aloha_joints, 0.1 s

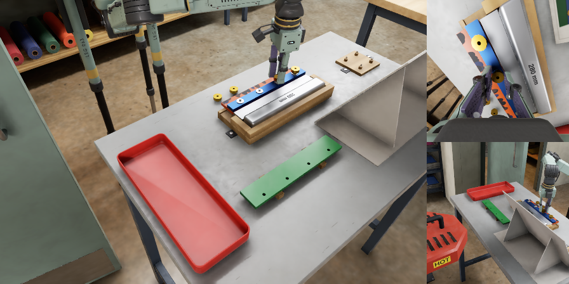R joints 5 119 -95 67 -61 97 168, 734 312 73, 0 0 -100, 96 -27 0, 24. Torso joints 568. Base. Camera 1336 -186 603, -62 30 -73, 45 89 -1
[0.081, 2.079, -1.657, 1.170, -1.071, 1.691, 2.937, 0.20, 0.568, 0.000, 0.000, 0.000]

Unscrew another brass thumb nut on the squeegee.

[0.081, 2.078, -1.656, 1.170, -1.072, 1.691, 2.928, 0.12, 0.568, 0.000, 0.000, 0.000]
